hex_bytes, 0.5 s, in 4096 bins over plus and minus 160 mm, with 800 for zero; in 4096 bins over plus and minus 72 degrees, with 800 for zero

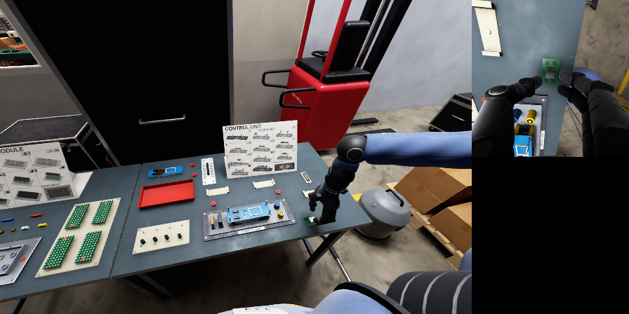R 352 706 388, 0 100 0, 21 0 -98, 29, tips 0 -27 176, 15 25 178, -15 25 178. Base. Head -12 43. Camera 781, 0 68 73, 100 1 0

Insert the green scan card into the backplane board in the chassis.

8048048BE800800800CEF800800800800800800800800800800800800800800
